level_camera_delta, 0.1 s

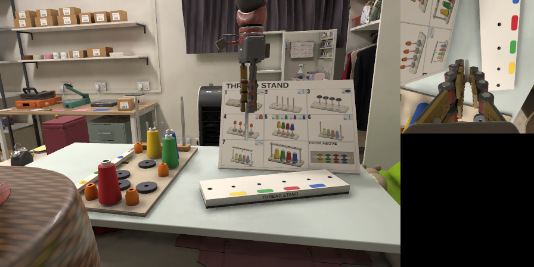R 133 127 780, -1 100 0, 11 0 -99, 8. Base. Camera 1142, -1 25 97, 100 3 0

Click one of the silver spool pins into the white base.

R548512476500499499492 B500500500
